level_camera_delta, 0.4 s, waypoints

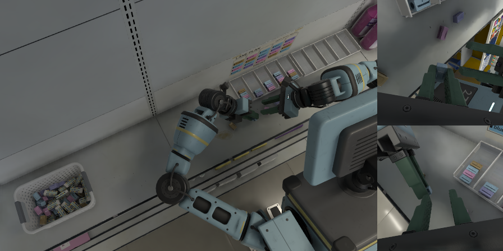R 288 1041 442, -67 74 7, 20 8 98, 31. L 246 1064 414, 76 65 -3, 65 -76 -4, 16. Base. Camera 2136, 1 94 34, 100 -1 0

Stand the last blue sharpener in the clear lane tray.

R494496471510484513500 L500501500500500500496 B500500500
